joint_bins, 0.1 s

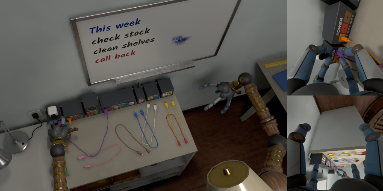R joints 60 57 -68 77 81 -91 -115, 744 -404 95, 9 49 -86, -59 73 35, 195, tips 0 -110 179, 109 0 179, 0 109 179, -109 0 179. L joints 78 59 -88 82 58 -31 61, 853 597 86, 83 -5 -56, -34 -84 -42, 37, tips 0 27 178, 30 0 179, 0 -29 179, -32 2 179. Torso joints 298. Base. Camera 66 357 1755, 44 -17 -88, -29 -96 4

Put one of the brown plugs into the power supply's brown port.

128 128 128 128 128 128 128 255 128 128 128 128 128 128 128 128 128 128 128 128 131 133 122 131 152 130 105 25 128 130 129 131 128 130 128 125 130 126 128 130 128 128 128 128
